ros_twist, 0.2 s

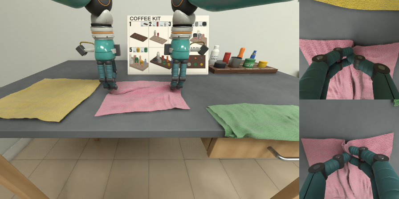R 581 -90 888, -2 0 -100, -100 2 2, 0, tips 0 -6 143, 12 6 145, -12 6 145. L 570 131 888, -1 0 -100, 100 -2 -1, 0, tips 0 4 141, 12 -1 143, -12 -1 143. Base. Head 0 32. Camera 198 0 1062, 85 0 -52, 0 -100 0

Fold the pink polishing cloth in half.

right_twist: {linear: {x: 0.000, y: 0.000, z: 0.000}, angular: {x: 0.00, y: 0.00, z: 0.00}}
right_gripper: {position: 0.000}
right_thumb: {thumb_x: 0.000, thumb_y: 0.000, thumb_z: 0.000}
right_index: {index_x: 0.000, index_y: 0.000, index_z: 0.000}
right_middle: {middle_x: 0.000, middle_y: 0.000, middle_z: 0.000}
left_twist: {linear: {x: -0.005, y: -0.008, z: -0.006}, angular: {x: 0.00, y: 0.00, z: 0.00}}
left_gripper: {position: 0.042}
left_thumb: {thumb_x: 0.000, thumb_y: 0.080, thumb_z: 0.005}
left_index: {index_x: 0.000, index_y: -0.071, index_z: 0.007}
left_middle: {middle_x: 0.000, middle_y: -0.076, middle_z: 0.011}
cmd_vel: {linear: {x: 0.000, y: 0.000}, angular: {z: 0.00}}
head: {pan: 0.00, tilt: 0.00}
